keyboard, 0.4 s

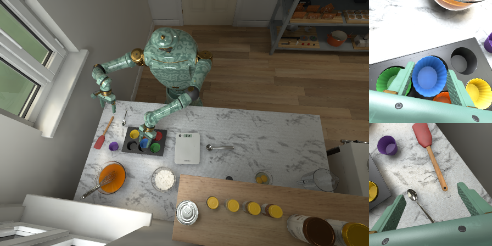R -616 1043 573, -23 87 -45, -88 1 48, 91. L -361 1108 338, -40 76 -52, -80 -1 60, 56. Base. Camera 2055, -8 92 39, 100 8 0

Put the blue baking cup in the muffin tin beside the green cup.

L> a13 f2 w1 e1 x1
